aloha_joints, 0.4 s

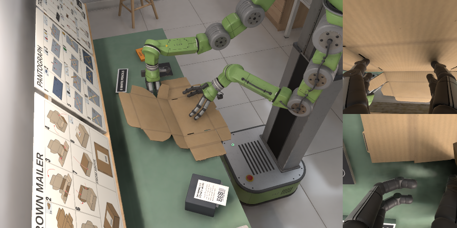R joints 3 31 11 52 147 109 54, 628 -213 803, 7 3 -100, 2 100 3, 64, tips 18 21 114, 18 101 130, -18 100 130, -18 17 119. L joints -47 -5 -1 106 125 76 115, 478 -46 828, 75 -7 -66, 10 100 0, 126, tips 16 76 146, 18 -74 146, -18 -73 147, -18 73 147. Torso joints 728. Base. Camera 823 894 1919, -17 -63 -76, -96 27 -1
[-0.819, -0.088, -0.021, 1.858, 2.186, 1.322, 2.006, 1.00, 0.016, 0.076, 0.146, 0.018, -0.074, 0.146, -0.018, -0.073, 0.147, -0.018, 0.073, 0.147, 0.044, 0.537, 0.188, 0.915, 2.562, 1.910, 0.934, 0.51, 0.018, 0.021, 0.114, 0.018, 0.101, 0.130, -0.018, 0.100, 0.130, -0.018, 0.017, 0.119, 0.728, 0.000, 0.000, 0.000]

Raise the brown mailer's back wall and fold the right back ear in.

[-0.820, -0.071, -0.038, 1.818, 2.175, 1.310, 2.067, 0.94, 0.025, 0.063, 0.150, 0.018, -0.071, 0.148, -0.018, -0.073, 0.147, -0.018, 0.073, 0.148, 0.096, 0.525, 0.225, 0.915, 2.615, 2.056, 0.815, 0.53, 0.018, 0.021, 0.114, 0.018, 0.104, 0.128, -0.018, 0.104, 0.127, -0.018, 0.017, 0.119, 0.727, 0.000, 0.000, 0.000]
